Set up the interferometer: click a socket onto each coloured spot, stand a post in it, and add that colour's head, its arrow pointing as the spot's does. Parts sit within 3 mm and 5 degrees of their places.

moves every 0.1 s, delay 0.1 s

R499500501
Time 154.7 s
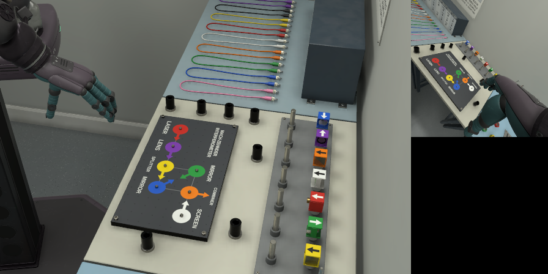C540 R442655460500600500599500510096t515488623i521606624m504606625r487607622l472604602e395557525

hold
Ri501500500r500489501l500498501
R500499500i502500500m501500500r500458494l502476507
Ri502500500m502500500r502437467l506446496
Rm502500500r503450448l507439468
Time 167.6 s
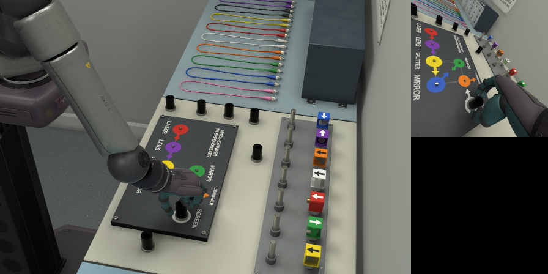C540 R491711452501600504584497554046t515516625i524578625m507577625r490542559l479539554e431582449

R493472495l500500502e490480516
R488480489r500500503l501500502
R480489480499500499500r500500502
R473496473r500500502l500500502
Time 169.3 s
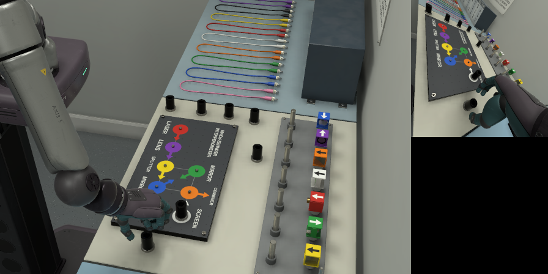C540 R472710432503600502584497554047t515516625i523578625m507578625r490541566l478539560e420582444

R502525503t500505500i500495500m500495500
R501524501t500505500i500495500m500495500
R500519501t499505500i500495500m500495500
R499512501t499505500i500495500m500495500
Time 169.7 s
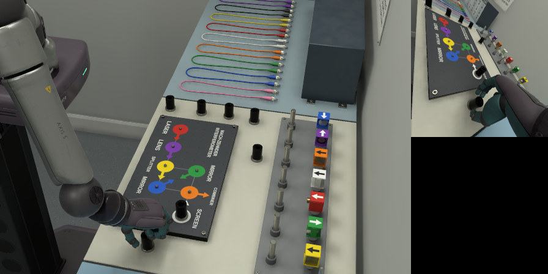C540 R473718433503600502584497554033t515523625i523571625m507571625r490541566l478539560e422589440

R499506501t500505500i500495500m500495500
Rt500505500i500495500m500495500
Rt500506500i500495500m500495500
Rt500505500i500495500m500495500
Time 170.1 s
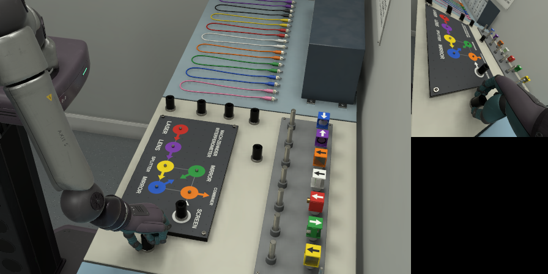C540 R473720433503600502584497554021t515529625i523564626m507564625r490541566l478539560e422590439

Rt500500499i500495500m499500500
Rt500505498i500498499m500499499l500500499
Rt501510497i500498498m500497498r500500498l501500498
Rt501513497i499497499m500496499r500500497l501500497
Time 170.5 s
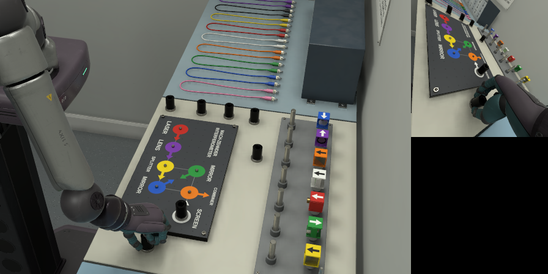C540 R473720433503600502584497554019t515530624i524564625m506564625r490541565l479539559e422590439

Rt501509498i499497499r500500497
Ri499496499r500500497l501500497
Rr500500497
R499498501i499495499m500496498r500500497l501500498
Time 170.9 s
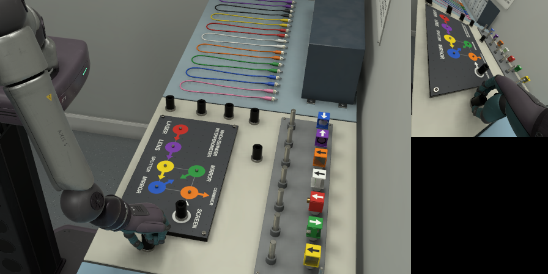C540 R473720433503600502584497554019t515530624i524564625m506564625r490540561l479539555e422590439

R500492503r500500497l500500498
R500485506t501509498l500500498e495489507
R500481515r500501497l500501498
R500481524
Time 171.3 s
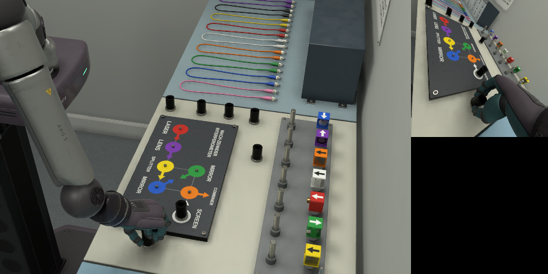C540 R473716435503600502584497554019t515530624i523564626m506564625r490540558l479539553e421587441

R501484537t501511497i500494498m500495498l500501499
R502487548r499501499l500501499
R502490556i499494498e493485511
R502492560r499501499l500501499e490490507
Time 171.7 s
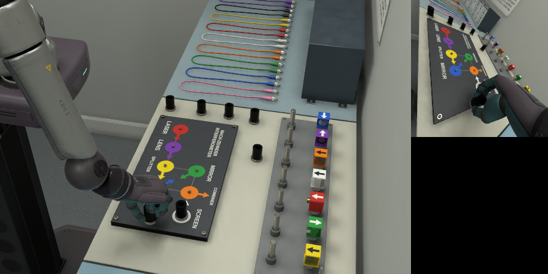C540 R474711450503600501584497554018t515530624i524563625m506564625r490542557l479541552e419580446

R502495559
R502497555
R502502545
R501507534
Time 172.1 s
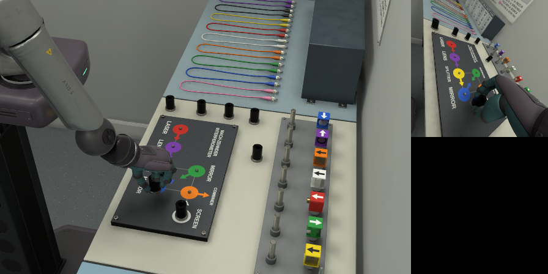C540 R475710470503600501584497554018t515530624i524563625m506564625r490542556l478541551e416580446

R500508520
R499506510
R499503503
R500502501
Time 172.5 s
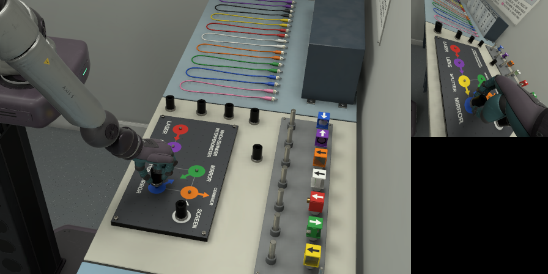C540 R475713475503600502584497554018t515530624i524563625m506564625r490542556l478541551e414585441

hold
hold
hold
R498501500500500499500
R497504499501500498500
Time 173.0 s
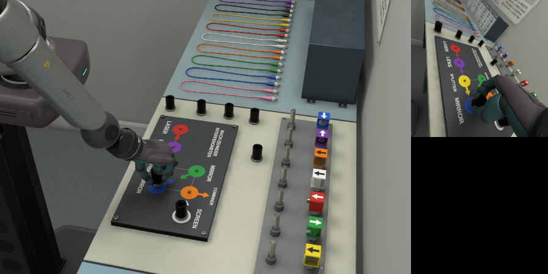C540 R475713475503600502584497554018t515530624i524563625m506564625r490542556l478541551e414585441

R497507499
R499508500
R499509501
R499510500
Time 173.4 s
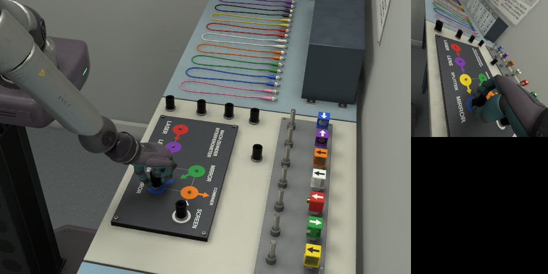C540 R475716474505600503584495554018t515530624i524563625m506563625r490542556l478541551e411590437

R499512500
R499513500
R499513500
R499512500
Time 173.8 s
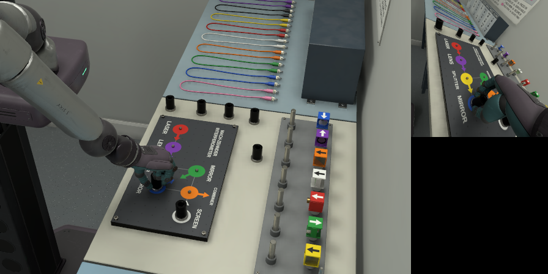C540 R475718475505600503584494554018t515530624i523563625m506563623r490542556l478541551e410593435

R499508500
R498504499t501508499i500498500m500498502r500501501l500500501e496505497
R499499500e499497501
R499495500t501508498m500498501r500500502l501499502e501492505
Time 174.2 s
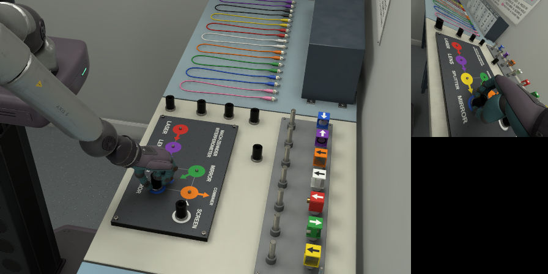C540 R475718475505600502584494554019t515530624i524563625m506563623r490542557l478541551e410593435

R499495500e503491505
Rt500510497i499495498m500496498e502494504
Rt500511497i499493498m500494498r500500499l500501499
hold
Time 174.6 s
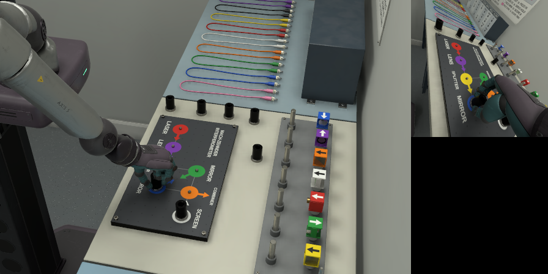C540 R475717474505600503584495554019t515530624i524564625m506564625r490542558l479541553e410591436

hold
R499499501t501509498i499495499m500495498r500501499
Rt500503499i500498499m500498499r500501500
Rt500499500i500501500m500501500r500500501
